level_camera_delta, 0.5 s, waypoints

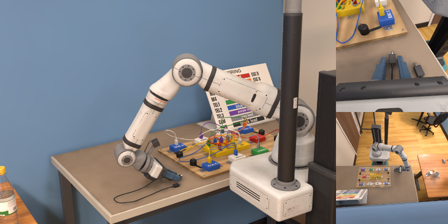R 1 739 1581, 78 55 31, 37 1 -93, 24. Base. Camera 1576, -1 29 96, 100 3 0

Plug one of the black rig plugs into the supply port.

R500500500500500500476 B500500500
